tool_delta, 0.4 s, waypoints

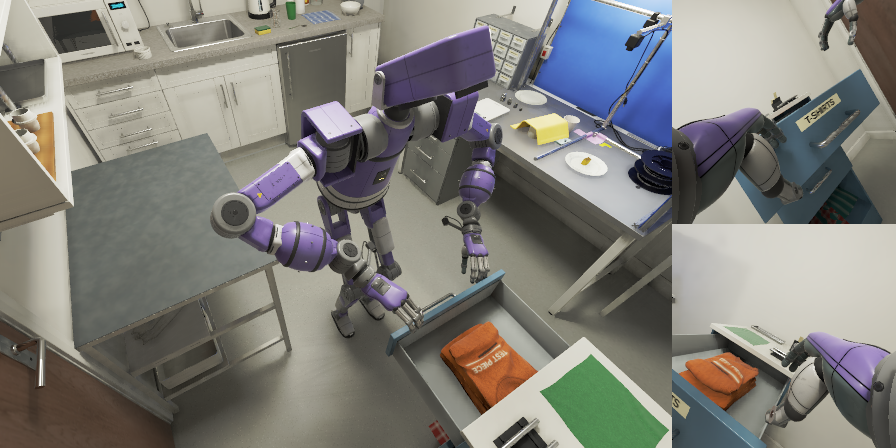R 184 809 405, 47 85 -25, 58 -51 -64, 68, tips 15 5 125, 21 88 126, 4 88 125, -13 89 121. L 452 965 631, -6 80 -59, -4 59 81, 68, tips 15 -6 124, 21 -88 126, 4 -88 126, -12 -87 122. Base. Camera 973, 0 75 66, 100 0 0

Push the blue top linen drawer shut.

R500500500500500500500t500500500i500501500m500500500 L477465525504494494500t500501500i500501500m500500500r498495500 B500500500
